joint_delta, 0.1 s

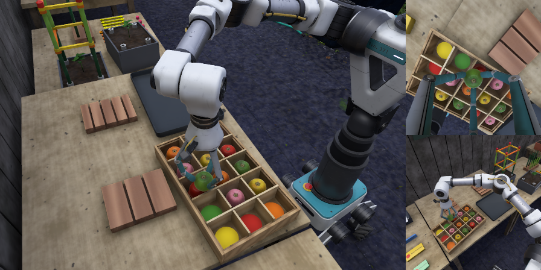R joints 115 18 -108 62 -71 86 -49, 676 -35 112, 0 0 -100, -1 -100 0, 41, tips 0 -27 199, 23 13 199, -24 14 200. Torso joints 238. Base. Camera 927 349 736, -38 -59 -71, -84 54 1

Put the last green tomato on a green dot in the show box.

R475441499452500482467485t500510498i491494498m512491496 T502 B500500500
